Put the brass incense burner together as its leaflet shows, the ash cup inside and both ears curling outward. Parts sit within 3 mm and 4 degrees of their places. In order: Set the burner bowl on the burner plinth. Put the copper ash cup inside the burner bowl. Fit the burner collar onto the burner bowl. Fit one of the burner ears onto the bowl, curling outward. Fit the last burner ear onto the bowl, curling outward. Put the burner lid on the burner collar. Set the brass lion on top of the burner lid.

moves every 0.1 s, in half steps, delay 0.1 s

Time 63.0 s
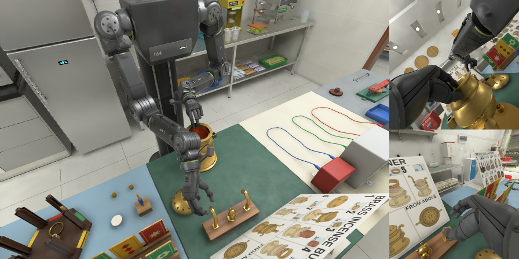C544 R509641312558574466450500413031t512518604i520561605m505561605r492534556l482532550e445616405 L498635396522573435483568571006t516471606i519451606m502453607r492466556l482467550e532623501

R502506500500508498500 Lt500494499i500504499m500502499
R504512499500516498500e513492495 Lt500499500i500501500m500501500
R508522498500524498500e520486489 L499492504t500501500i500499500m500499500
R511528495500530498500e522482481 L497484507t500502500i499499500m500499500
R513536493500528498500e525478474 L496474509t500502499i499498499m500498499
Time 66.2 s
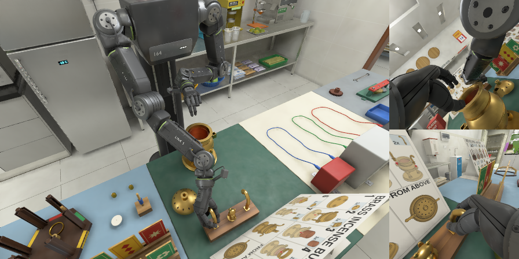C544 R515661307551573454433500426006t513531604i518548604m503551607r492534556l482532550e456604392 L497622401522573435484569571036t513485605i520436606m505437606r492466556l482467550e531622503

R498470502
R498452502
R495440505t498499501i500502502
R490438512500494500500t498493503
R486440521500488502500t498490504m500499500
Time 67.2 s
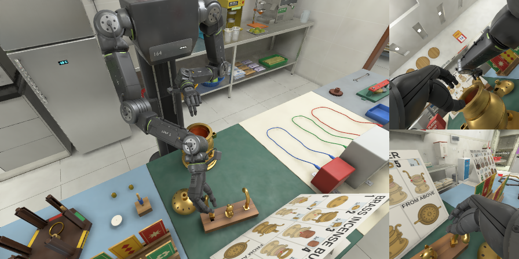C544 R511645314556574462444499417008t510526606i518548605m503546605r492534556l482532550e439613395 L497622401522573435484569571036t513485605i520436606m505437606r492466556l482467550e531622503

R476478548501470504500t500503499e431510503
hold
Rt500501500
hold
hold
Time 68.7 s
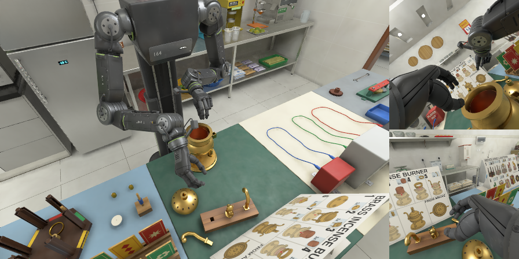C544 R504628330569569480473499404030t513518604i520560605m505561605r492534556l482532550e416616397 L509621392517577438466564569031t513482605i520439605m505439605r492466556l483467550e533623498

R489444535497484488500 L617502427502470538500e520498440
R495464522498490492500 L619508427503470540500e519498438
R497482513 L619514427502470538500e519496436
L619516427502470538500
L617520427502470538500
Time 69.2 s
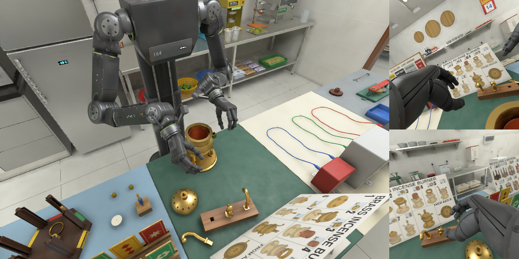C544 R503619336575564486482500402031t513518604i520561605m505561605r492534556l482532550e409614396 L531623378508581443438549561031t513482605i520439605m505439605r492466556l483467550e537623487

L617524429502470538500
L616526429502472538500e519484426
L614532430502472538500e520480424
L614536430503470540500e524474421
L610542433503470540500e536464420
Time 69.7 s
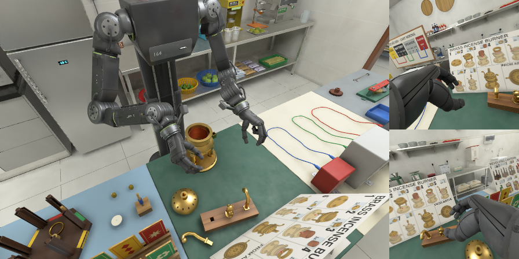C544 R503619336575564486482500402031t513518604i520561605m505561605r492534556l482532550e408614396 L556629361496583445415527546031t513483605i520439605m505439605r492466556l483467550e541620470

L609544435502470538500e538458420
L598544442503472534500e537456426
L585540450503476530500e536454433
L566534463501482524500e529460446
L548524475501486516500e520470459
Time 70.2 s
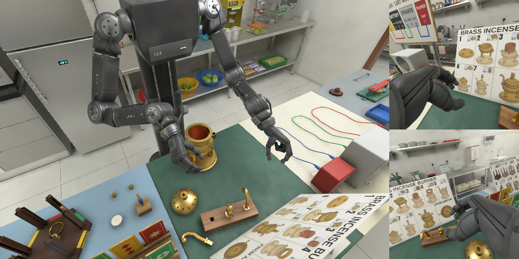C544 R503619336575564486482500402031t513518604i520561605m505561605r492534556l482532550e408614396 L572637350487582445405506532031t513483605i520439605m505439605r492466556l483467550e546613459

L528514488
L513506495501496504500
L504502499500498502500
hold
hold
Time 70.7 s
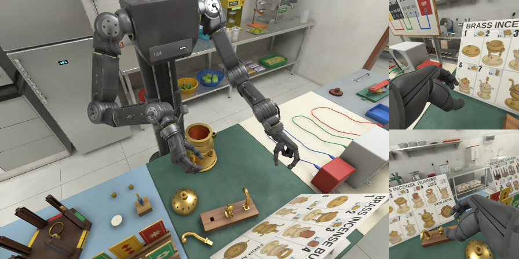C544 R503619336575564486482500402031t513518604i520561605m505561605r492534556l482532550e408614396 L577640348484582445404500527031t513483605i520439605m505439605r492466556l483467550e549610454

hold
B500496500
B500486501
B500471501
B500458502
B500448502
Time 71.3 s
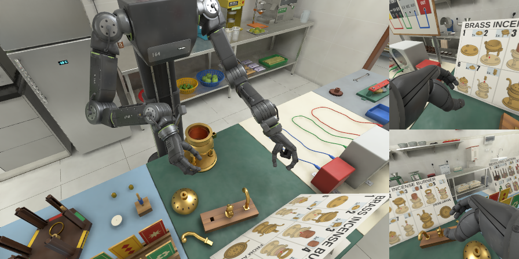C544 R500619334575565486482499402031t513518604i520561605m505561605r492534556l482532550e404614394 L574640346484582445404499527031t513483605i520439605m505439605r492466556l483467550e544609451

B500443502
B500444502
B500450502
B500461501
B500475501
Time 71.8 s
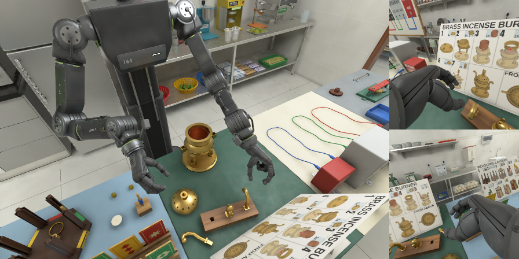C544 R475619320576564487483500401031t513518604i520561605m505561605r492534556l482532550e381614380 L549640332485582445404500526031t513483605i520439605m505439605r492466556l483467550e521609438

hold
hold
hold
hold
hold
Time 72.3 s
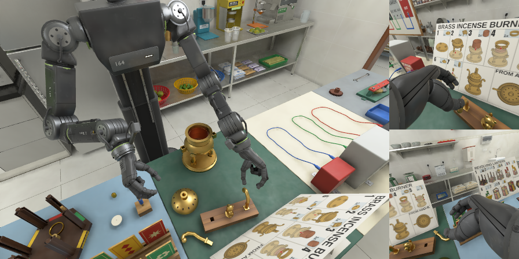C544 R472619318575564487483500401031t513518604i520561605m505561605r492534556l482532550e376614376 L546640330485582445403500526031t513483605i520439605m505439605r492466556l483467550e516610435

hold
hold
hold
hold
L500506500500494500500
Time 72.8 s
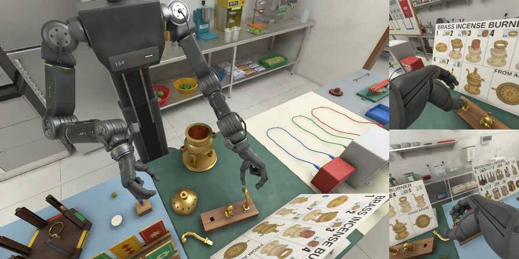C544 R471619317576564487483500401031t513518604i520561605m505561605r492534556l482532550e375614376 L545640329485582445403500526031t513483605i520439605m505439605r492466556l483467550e515609435

L497514497500486500500e493496485
L494526493500476500500e489494476
L496534491500470500500e481492469
L495542489500472500500
L497544486500476500500
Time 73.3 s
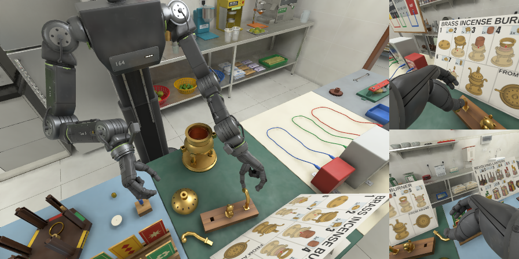C544 R471619317576564487483500401031t513518604i520561605m505561605r492534556l482532550e375614376 L545643328490582444401500516031t513483605i520439605m505439605r492466556l483467550e514609433

L497552484
L497558484
L497558484
L497552486
L497544488
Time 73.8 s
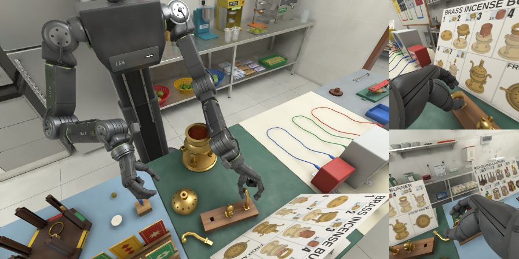C544 R471619317576564487483500401031t513518604i520561605m505561605r492534556l482532550e375614376 L545654325496582443400499506031t513483605i520439605m505439605r492466556l483467550e509607426

L498534490
L499522496
hold
hold
hold
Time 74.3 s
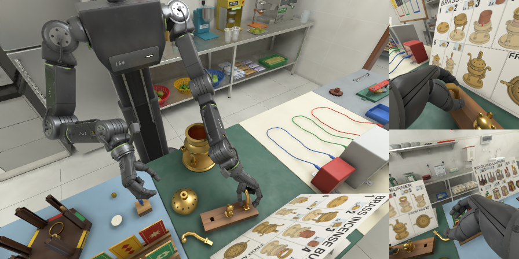C544 R471619317576564487483500401031t513518604i520561605m505561605r492534556l482532550e375614376 L544661323496582443400500506031t513483605i520439605m505439605r492466556l483467550e506604421

hold
Lt501492500i498506500m498506500
Lt501486500i498508501m498510501
Li498508501m498510501
Li499509500m500508500
Lt500493499m500505499
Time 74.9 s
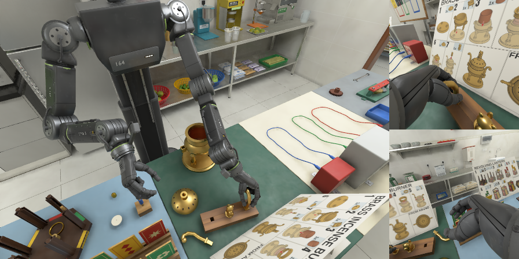C544 R471619317576564487483500401031t513518604i520561605m505561605r492534556l482532550e375614376 L544661323496582443400500506011t514471605i518447607m503449606r492466556l483467550e506604420

Lt500491498i500504499m500504498
Lt499489497i500503498m500505497
Lt499487496m500507496
Lt499486494i500503498m501508495
Lm501509495
Lt498487494m501511495
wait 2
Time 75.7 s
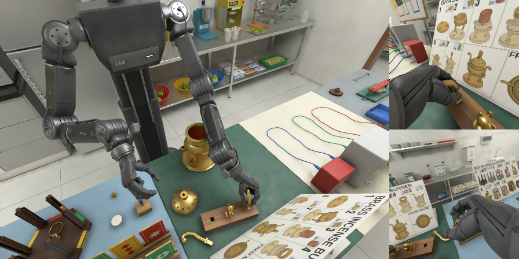C544 R471619317576564487483500401031t513518604i520561605m505561605r492534556l482532550e375614376 L544661323496582443400500506006t513469604i518451605m503451605r492466556l483467550e506604420

hold
hold
L499496504
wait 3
L501484504
L501470504
L500460502
L498456502
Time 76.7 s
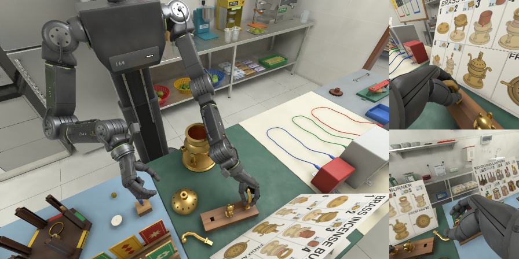C544 R471619317576564487483500401031t513518604i520561605m505561605r492534556l482532550e375614376 L545659323496582443400500506006t513469604i518451605m503451605r492466556l483467550e507605422

L498458502t496498500m500502500
L498462502t496497500
L499474504t496495500m501504500
Lt498492499m501506499
Lt499488497m502508497
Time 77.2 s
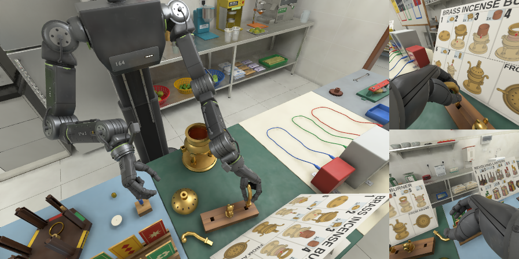C544 R471619317576564487483500401031t513518604i520561605m505561605r492534556l482532550e375614376 L544652323496582443400500506008t510471606i518452605m503450606r492466556l483467550e508606423

Lt500485495m501509495
hold
hold
Lt499496498m499503498
Lt499494496m498504497
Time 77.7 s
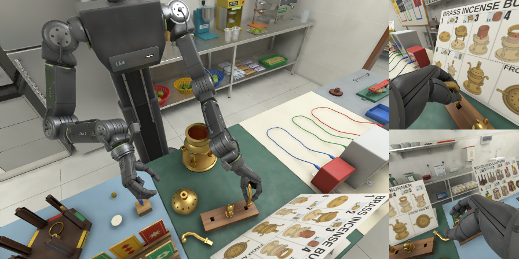C544 R471619317576564487483500401031t513518604i520561605m505561605r492534556l482532550e375614376 L544652323496582443400500506007t511470605i518451605m504450606r492466556l483467550e508606424

Lt500492495m498506496
L500498500t501489494m499508496
Lt501487495m501510497
Lt501485496m503511497
hold
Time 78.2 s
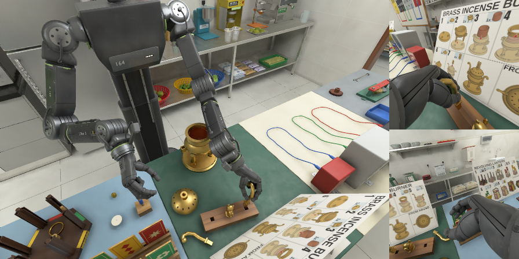C544 R471619317576564487483500401031t513518604i520561605m505561605r492534556l482532550e375614377 L544652323496582443400500506005t512469603i518451605m501451605r492466556l483467550e508606423

hold
Lm502502498
Lm502503497
R503498512 L499490504i499505499m502505496
R508500527500498498500 L497478507t498489496i499506498m501509494
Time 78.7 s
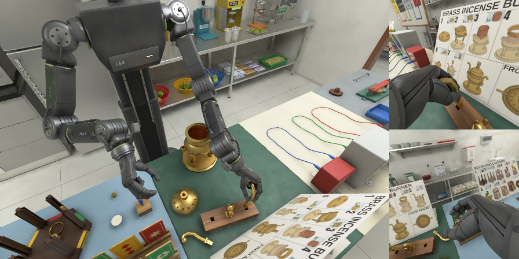C544 R471619317576564487483500401031t513518604i520561605m505561605r492534556l482532550e375614377 L544652323496582443400500506006t513467604i518449605m504448606r492466556l483467550e508606423

R517500551499496496500 L497468515498504498500
R527502578499494494500 L493462526497512497500e523516540
R535502603498492492500 L489460543497524495500
R541504622500492490500 L485462563499534494500
R545504631500492490500e521532567 L480464576498542492500
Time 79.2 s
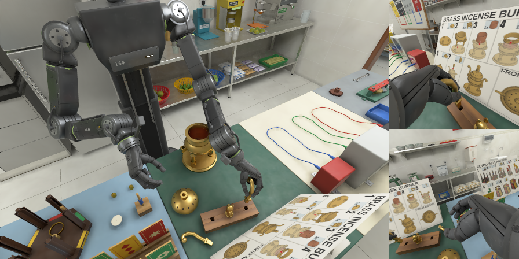C544 R475620329578562489486500401031t513518604i520561605m505561605r492534556l482532550e377618384 L543646327494582442401502513006t512467604i518450605m505448605r492466556l483467550e512610433

R549504637500490490500e522530571 L478464585496546493500
R549504637499490488500e524528572 L475464590496548493500
R549506637499490488500e525526576 L473462590496550493500
R549506637499490488500e525522578 L473462590498552490500
R546506635500490490500e526518580 L473462590498552490500
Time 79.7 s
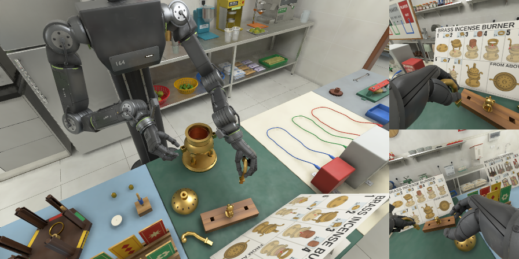C544 R484621353582556493491500400031t513518604i520561605m505561605r492534556l482532550e381623396 L540640341483581444408507538006t512468604i518451605m505448605r492466556l483467550e521613451

R542504626500490490500e523512575 L473462590496552491500
R537502611500492492500e519508568 L471462590496552493500
R530502588498492492500e516506552 L471462590496552493500
R520500563e512504536 L473462590498550492500
R511502539499496496500 L473462590498550492500
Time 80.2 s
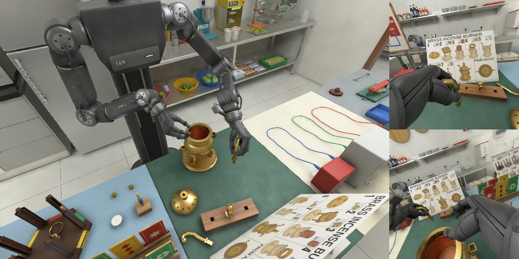C544 R493622378586551498498500400031t513518604i520561605m505561605r492534556l482532550e386626412 L534632360469582451429514569006t512468604i518451605m505448605r492466556l483467550e537602475

R504500520 L472462588498550492500
L472460588496552493500
L472460588496552493500
L472460588496552493500
L472460588498550492500
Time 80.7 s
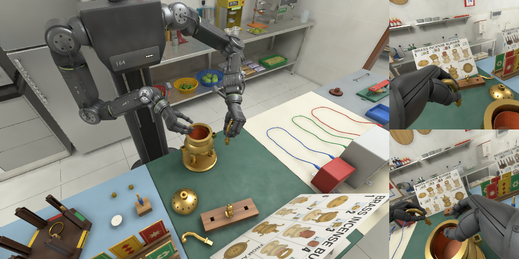C544 R495622381587550499499500400031t513518604i520561605m505561605r492534556l482532550e386626413 L529626376460583461454519587006t512468604i518451605m505448605r492466556l483467550e546586487

L475462583498546492500
L478466577498542492500
L481470564497534495500
L485476551497528497500
L487480536497520497500
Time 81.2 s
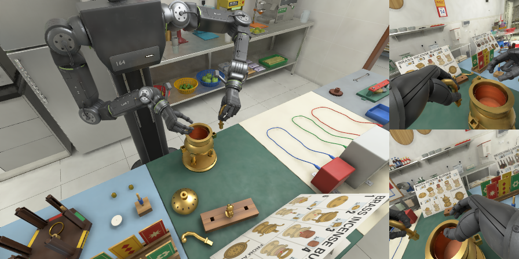C544 R495622381587550499499500400031t513518604i520561605m505561605r492534556l482532550e386626413 L524619393454585474485522596006t512468604i518451605m505448605r492466556l483467550e551562497

L491486523500516498500
L493490514500510498500
hold
hold
hold
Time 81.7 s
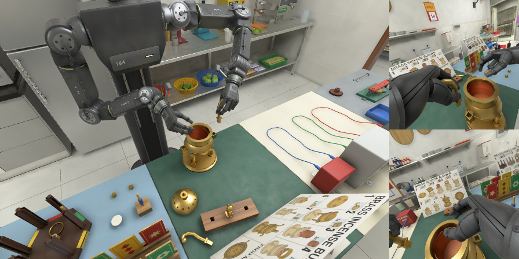C544 R495622381587550499499500400031t513518604i520561605m505561605r492534556l482532550e386626413 L523617397453585477494523597006t512468604i518451605m505448605r492466556l483467550e551559499

hold
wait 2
L496498499
R494500499 L494498499
hold
hold
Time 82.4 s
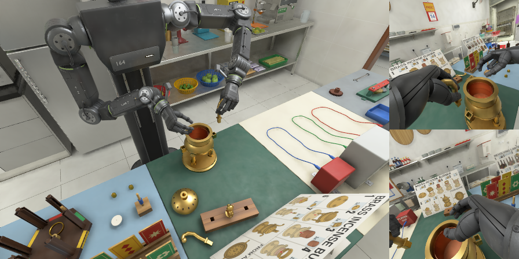C544 R495622381587550499499500400031t513518604i520561605m505561605r492534556l482532550e386626413 L523617397453585477494523597006t512468604i518451605m505448605r492466556l483467550e551559499

hold
hold
L493510497505498503500
L486524493512496508500
L481540488517492511500
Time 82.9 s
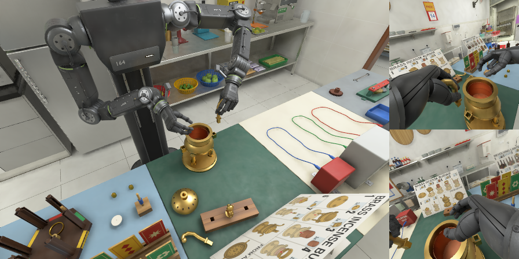C544 R494622381587550499499500400031t513518604i520561605m505561605r492534556l482532550e385626413 L522618397452585479493521598006t512468604i518451605m505448605r492466556l483467550e551561498

L479548486521490512500
R498498500 L481550490517492511500
L486548493512494508500
L491544498
L494538499
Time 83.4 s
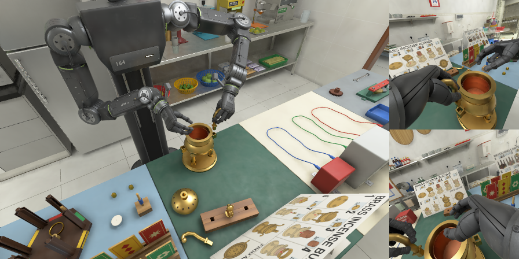C544 R494622381587550499499500400031t513518604i520561605m505561605r492534556l482532550e386626413 L519628395447583485487510599006t512468604i518451605m505448605r492466556l483467550e551569494

L496526501
hold
L498504500
hold
hold
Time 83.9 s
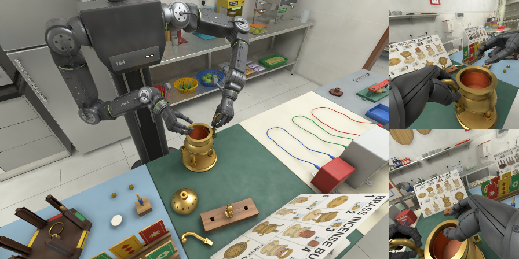C544 R494622381587550499499500400031t513518604i520561605m505561605r492534556l482532550e386626413 L519631395447583485487510599006t512468604i518451605m505448605r492466556l483467550e551571493

hold
L496498501
L496500501500500502500
L497502503
L497504503501500504500
L497504503
L496506501
L496506501
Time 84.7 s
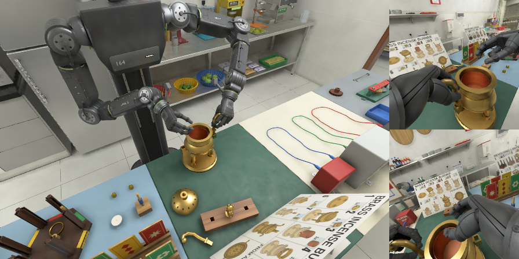C544 R494622381587550499499500400031t513518604i520561605m505561605r492534556l482532550e386626413 L518632395445582485487509599006t512468604i518451605m505448605r492466556l483467550e550572493

L496506501
L496508501
L498512500
L498498500
hold
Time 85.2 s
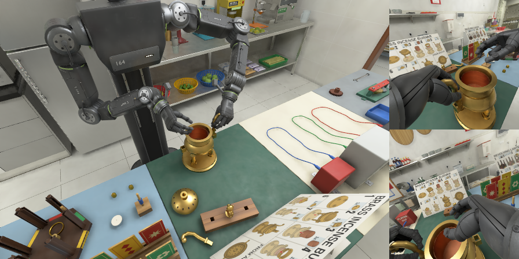C544 R494622381587550499499500400031t513518604i520561605m505561605r492534556l482532550e386626413 L518633395445582485487509599005t513468604i518451605m505449604r492466556l483467550e550573493

L496494499
hold
hold
hold
L496496501
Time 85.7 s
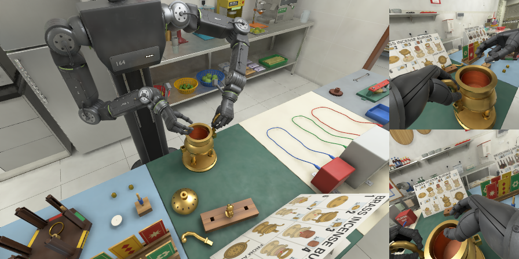C544 R494622381587550499499500400031t513518604i520561605m505561605r492534556l482532550e386626413 L518633395445582485487509599005t513468604i518451605m505449604r492466556l483467550e550572493

L498494500502502498500
L498492498
hold
L496496499502502500500
L496500501
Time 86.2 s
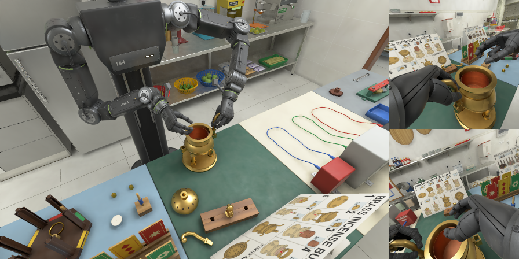C544 R494622381587550499499500400031t513518604i520561605m505561605r492534556l482532550e386626413 L518632395446583487488508599005t513468604i518451605m505449604r492466556l483467550e551572493

hold
L496502501
hold
L496502501
L498502500
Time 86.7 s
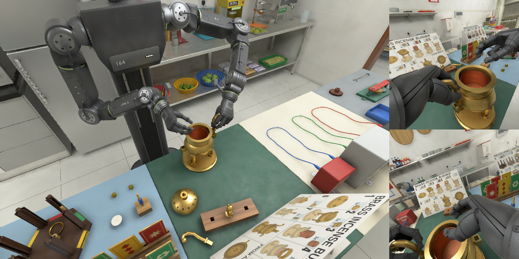C544 R494622381587550499499500400031t513518604i520561605m505561605r492534556l482532550e386626413 L518633395445583487489508599005t513468604i518451605m505449604r492466556l483467550e550573492

L498502500
L498502500
hold
L496504501
L498498500
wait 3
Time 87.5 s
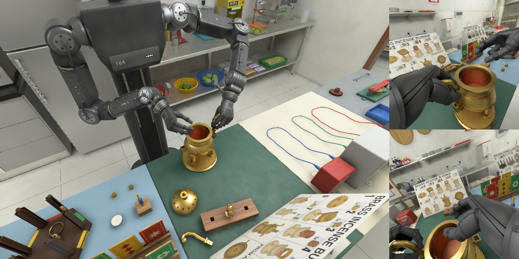C544 R494622381587550499499500400031t513518604i520561605m505561605r492534556l482532550e386626413 L518633395445583487489508599005t513468604i518451605m505449604r492466556l483467550e550573492

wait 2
L496498501
L496496501
L496494501
L496494501498502502500
L496494501497506503500
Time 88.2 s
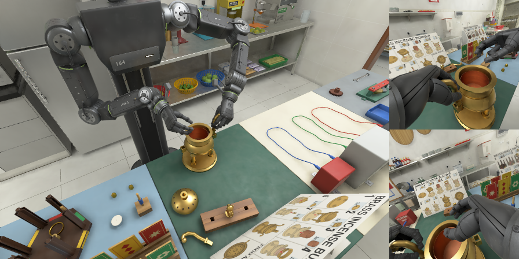C544 R494622381587550499499500400031t513518604i520561605m505561605r492534556l482532550e386626413 L518633395445583487489508599005t513468604i518451605m505449604r492466556l483467550e550573492

hold
L496500499497504503500
hold
L498502498
L498500500
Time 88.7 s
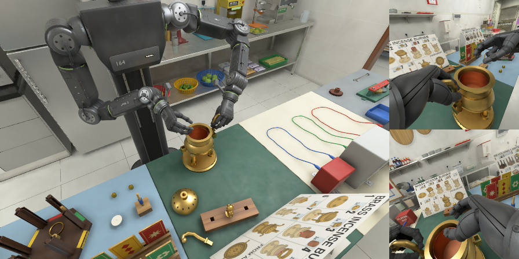C544 R494622381587550499499500400031t513518604i520561605m505561605r492534556l482532550e386626413 L518633395443581487491509599005t513468604i518451605m505449604r492466556l483467550e550574492

L498500500
L498500500
L498502500
hold
L498498500
hold
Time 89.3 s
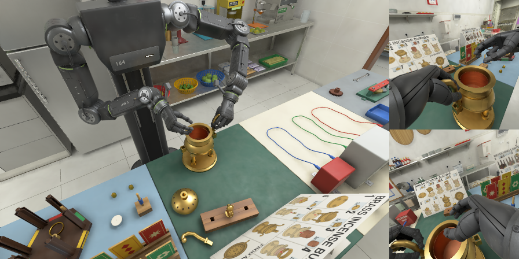C544 R494622381587550499499500400031t513518604i520561605m505561605r492534556l482532550e386626413 L518633395443581487491509599005t513468604i518451605m505449604r492466556l483467550e550574492

hold
L496498501
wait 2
L498488502
L500478502
L505460505
